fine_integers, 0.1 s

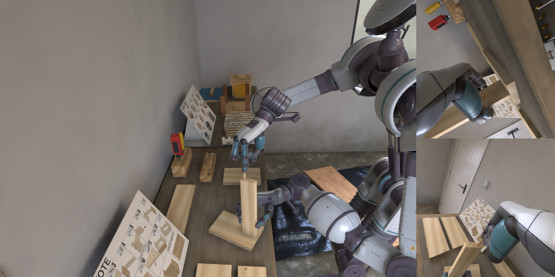R 545 236 1166, 18 29 -94, 73 59 33, 0, tips 30 54 100, 26 60 154, 9 54 93. L 532 243 918, 45 89 -9, -89 45 3, 48, tips 22 -23 153, 30 -91 154, 6 -91 155. Base. Camera 531 980 1704, 15 -86 -49, -99 -12 -9
54466,23565,116553,12892,27654,5428,0,2963,5406,9993,2593,5966,15356,868,5431,9275,53184,24276,91775,-8828,14910,8503,4819,2174,-2278,15335,3012,-9141,15430,597,-9132,15471,0,0,0

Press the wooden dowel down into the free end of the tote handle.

54465,23564,116253,12876,27677,5449,0,2973,5512,9977,2535,5970,15335,881,5419,9346,53181,24274,91773,-8838,14914,8493,3345,2575,-6477,14035,2952,-6436,14631,658,-7827,15154,-3,-3,1
